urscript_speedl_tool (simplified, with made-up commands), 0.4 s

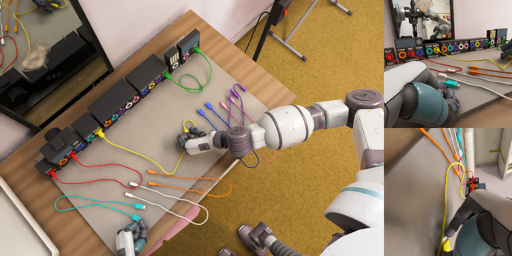R -22 1067 325, -41 64 65, -86 -3 -51, 16, tips 20 32 153, 23 83 155, 9 54 93. L -187 1101 -30, 29 82 49, 53 29 -80, 0, tips 46 -80 126, 30 -56 78, 7 -50 80. Base. Camera 1095, 0 95 31, 100 0 0

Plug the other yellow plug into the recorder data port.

right: speedl(in_tool([0.002, 0.000, 0.001, 0.01, 0.01, -0.01]), a=5)
right: rq_move(233)
right: set_thumb([-0.001, 0.011, -0.001])
right: set_index([0.001, -0.014, 0.000])
right: set_middle([0.000, 0.000, 0.000])
left: speedl(in_tool([0.000, 0.000, 0.000, 0.00, 0.00, 0.00]), a=5)
left: rq_move(255)
left: set_thumb([0.000, 0.000, 0.000])
left: set_index([0.000, 0.000, 0.000])
left: set_middle([0.000, 0.000, 0.000])
set_base([0.000, 0.000, 0.000])
